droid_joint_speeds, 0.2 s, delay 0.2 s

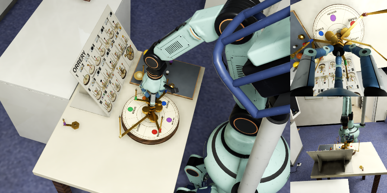R joints 6 9 131 1 33 -58, 335 -40 170, 0 0 -100, 64 77 0, 29, tips 0 -23 146, 19 11 146, -19 11 146. Torso joints 277. Base. Camera 113 698 1265, 19 -54 -82, -92 -38 4

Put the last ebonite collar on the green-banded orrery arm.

[0.00, 0.03, 0.00, 0.00, -0.04, 0.00, 0.89, 0.000, -0.030, 0.009, 0.039, 0.026, 0.015, -0.036, 0.021, 0.016, 0.000, 0.000, 0.000, 0.00]
